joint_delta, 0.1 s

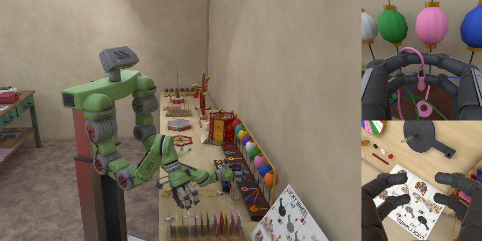R joints 17 9 63 71 122 145 -36, 598 -357 295, 50 -15 -85, -65 59 -48, 37, tips 19 -27 130, 18 26 131, -18 27 130, -18 -26 130. L joints -13 -5 34 61 70 67 -20, 656 276 148, 73 69 2, 69 -72 -5, 0, tips 18 6 129, 18 -3 130, -18 -11 128, -18 11 128. Torso joints 649. Base. Camera 1005 -1302 1019, -40 85 -34, 91 42 0

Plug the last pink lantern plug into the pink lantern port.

R500501499500500500500501t500500500i500500500m500501500r500500500 L520547471458492476538500t501479482i500531470m500532474r500470474 B500500500
